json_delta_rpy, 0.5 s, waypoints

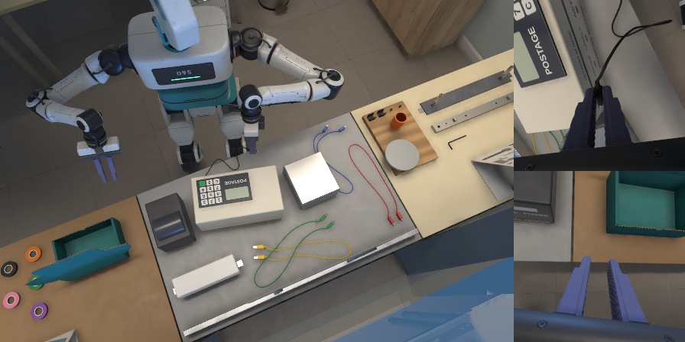R 409 -332 210, 42 -11 -90, 13 -97 18, 24. L 368 202 210, 28 -3 -96, -95 14 -28, 11. Base. Camera 907 164 1458, -34 3 -94, 13 99 -1

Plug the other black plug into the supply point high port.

{"right": {"position": {"x": 0.1, "y": -0.4, "z": -0.2}, "rotation": {"roll": 0.1, "pitch": 0.0, "yaw": 0.0}}, "left": {"position": {"x": -31.5, "y": -96.0, "z": 75.9}, "rotation": {"roll": -3.5, "pitch": 0.3, "yaw": -9.7}, "grip": 0.00}, "base": {"forward": -0.1, "left": 0.0, "turn_left": 0.0}}
